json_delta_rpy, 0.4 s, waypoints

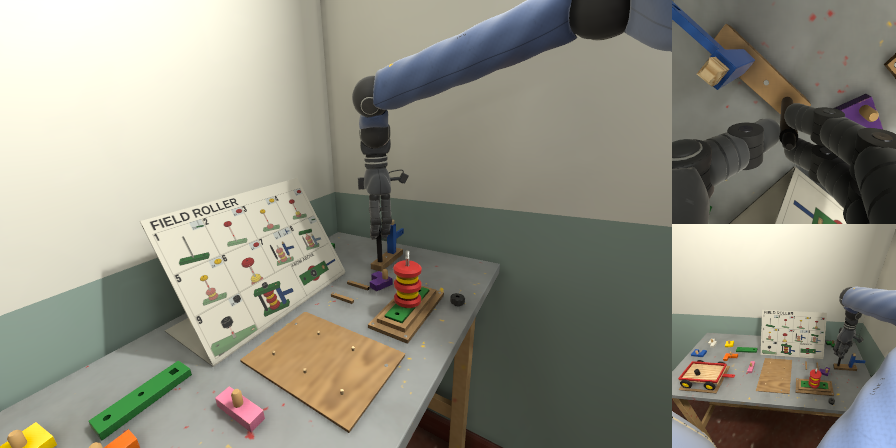R 908 0 113, 0 0 -100, -98 17 0, 2, tips 0 -14 177, 15 10 179, -15 11 178. Base. Camera 124 276 423, 93 -19 -32, -22 -97 -7

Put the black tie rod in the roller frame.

{"arm": {"position": {"x": -0.2, "y": -0.3, "z": 18.0}, "rotation": {"roll": 0.6, "pitch": 0.3, "yaw": 0.5}, "grip": 0.00, "thumb": {"thumb_x": 0.0, "thumb_y": 4.4, "thumb_z": -1.8}, "index": {"index_x": 0.0, "index_y": -1.5, "index_z": -1.7}, "middle": {"middle_x": 0.0, "middle_y": -2.5, "middle_z": -1.1}}}
